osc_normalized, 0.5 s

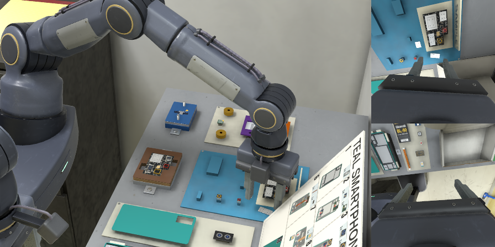R 348 -394 229, 0 0 -100, 0 -100 0, 110. L 621 57 41, 0 0 -100, 97 -22 0, 51. Base. Camera 711 -809 879, -22 76 -60, 96 28 0

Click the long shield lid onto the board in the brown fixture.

[0.000, 0.000, 0.000, 0.000, 0.000, 0.000, -1.00, -0.011, 0.009, -0.172, 0.000, 0.000, 0.000, 0.08, 0.000, 0.000, 0.000]
